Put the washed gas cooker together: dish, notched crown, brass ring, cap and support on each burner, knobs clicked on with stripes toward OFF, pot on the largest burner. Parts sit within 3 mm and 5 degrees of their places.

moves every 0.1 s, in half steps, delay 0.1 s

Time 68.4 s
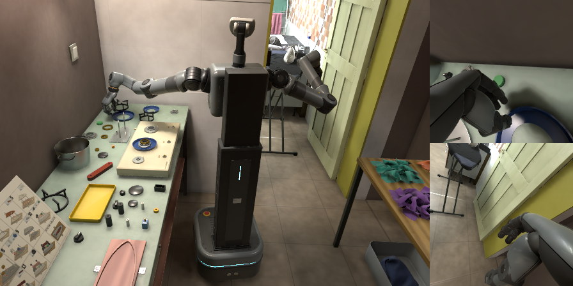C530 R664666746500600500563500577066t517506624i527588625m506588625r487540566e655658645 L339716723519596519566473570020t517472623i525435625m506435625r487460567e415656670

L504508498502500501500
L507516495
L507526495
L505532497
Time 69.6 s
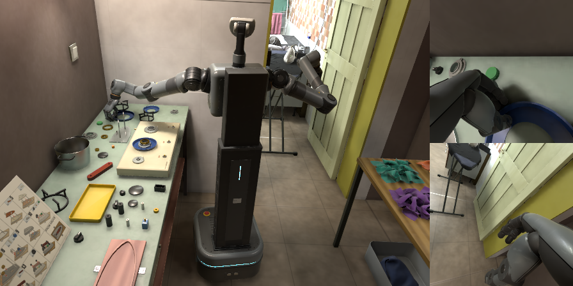C530 R664666746500600500563500577066t517506624i527588625m506588625r487540566e655658645 L341727722518596520566473570020t517472623i525436625m506435625r487460567e417661669

Lt500497500i500502500m500503500
L502504504t500495500i500504500m500505500
R500500500 L502504504m500505500
Lt500496500i500504500m500505500
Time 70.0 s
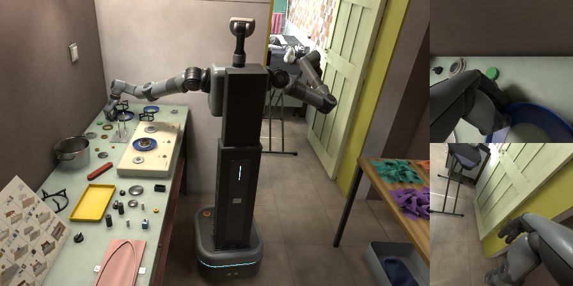C530 R664666746500600500563500577066t517506624i527588625m506588625r487540566e655658645 L341728722517596521566473570014t517469623i525439624m506438625r487460567e417661670

Lt500496500i500504500m500505500
Lt500496500i500504500m500505500
Lt500496500i500504500m500506499
Lt500496500i500499500m500505499
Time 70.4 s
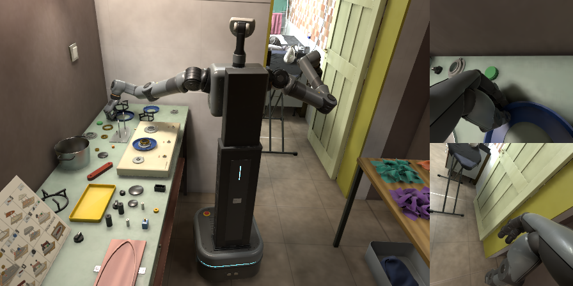C530 R664666745500600500563500577066t517506624i527588625m506588625r487540566e654658645 L341728722518596521566473570004t517464623i524443624m506444625r487460567e418661670

L500500497t500496500m500504500
Lt500496500
Lt500492497i500503499m500503498
Lt503473487i499514495m500512492r500500497
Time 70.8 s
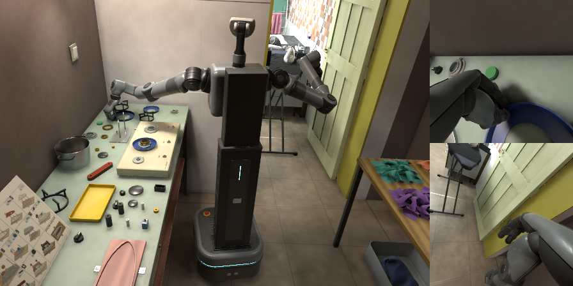C530 R664666745500600500563500577066t517506624i527588625m506588625r487540566e654658645 L341728722518596521566473570000t517461624i524443624m506448625r487460567e417661670

Lt507458473i498522489m500521485
Lt508456469i498523488m500524483r500500497
R500500500 Li498524488m500525483r500500497
Lt509458470r500500497
